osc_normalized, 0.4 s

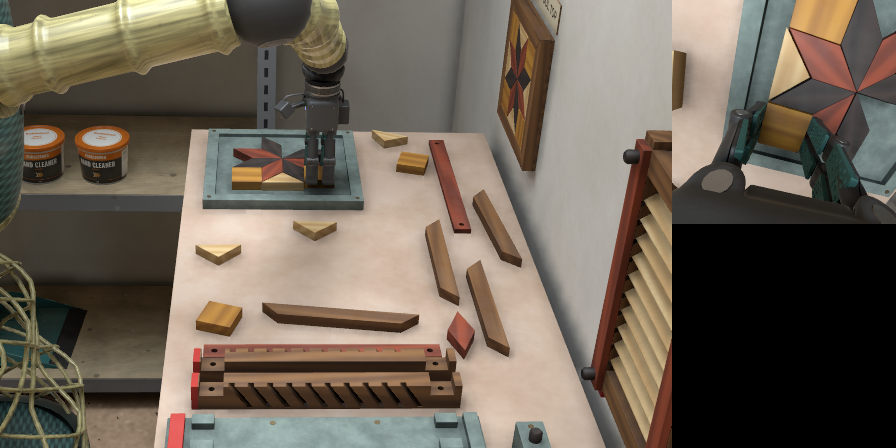R 703 90 47, 0 0 -100, 10 100 0, 54. Base. Camera 407 -1704 1005, 16 85 -51, 99 -16 4

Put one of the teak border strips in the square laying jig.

[0.003, -0.001, 0.000, 0.000, 0.000, 0.000, -0.27, 0.000, 0.000, 0.000]
